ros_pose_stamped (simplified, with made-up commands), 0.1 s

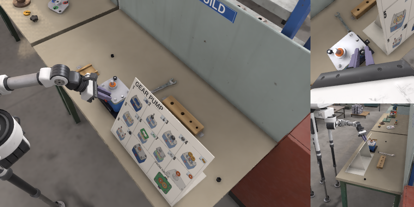R 638 99 127, 61 -37 -70, -50 -86 1, 16. Base. Camera 372 -506 998, 38 42 -82, 77 -63 3
pose: {position: {x: 0.6376, y: 0.0987, z: 0.1268}, orientation: {x: 0.892, y: -0.239, z: 0.370, w: 0.106}}
gripper: {position: 0.0161}
base: {forward: 0.0000, left: 0.0000, turn_left: 0.000}

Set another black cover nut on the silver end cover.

pose: {position: {x: 0.6429, y: 0.0966, z: 0.1243}, orientation: {x: 0.891, y: -0.239, z: 0.371, w: 0.105}}
gripper: {position: 0.0114}
base: {forward: 0.0001, left: 0.0000, turn_left: 0.000}
